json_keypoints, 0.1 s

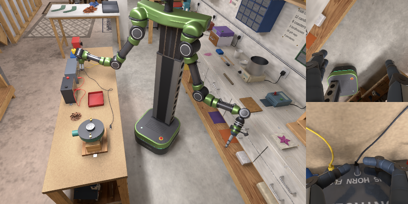R 281 -781 896, 7 -8 -99, 72 70 -1, 24, tips 0 -21 129, 12 20 131, -12 20 131. L 227 738 849, 8 6 -100, 99 -15 7, 126, tips 0 75 145, 12 -74 147, -12 -74 147. Base. Camera 1210 597 1972, -62 -35 -70, -54 84 5
{"right": {"points": [272.2, -771.0, 1015.0, 265.1, -796.5, 895.8, 296.9, -765.5, 895.6], "thumb": [0.0, -21.3, 129.3], "index": [11.5, 19.9, 130.7], "middle": [-11.5, 20.4, 130.9]}, "left": {"points": [217.8, 731.5, 968.5, 298.9, 727.2, 853.9, 154.8, 749.6, 844.2], "thumb": [0.0, 75.2, 145.4], "index": [11.5, -74.1, 146.5], "middle": [-11.5, -74.1, 146.5]}, "base": [0.0, 0.0, 0.000]}

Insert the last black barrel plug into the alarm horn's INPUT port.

{"right": {"points": [267.4, -721.7, 1042.1, 266.4, -758.3, 925.7, 296.9, -726.2, 923.8], "thumb": [0.0, -21.4, 129.8], "index": [11.5, 19.8, 130.8], "middle": [-11.5, 20.4, 131.2]}, "left": {"points": [217.6, 731.8, 968.3, 298.7, 727.3, 853.7, 154.6, 749.7, 844.0]}}
